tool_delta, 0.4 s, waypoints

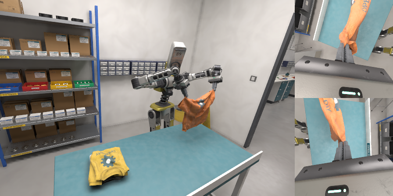R 313 325 1012, 53 85 2, 57 -34 -75, 2. L 627 325 1244, -15 85 -50, -57 34 75, 4. Base. Camera 1555, 3 34 94, 100 -8 0

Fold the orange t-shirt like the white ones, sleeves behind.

R500500500500500500498 L500500500500500500496 B501500497
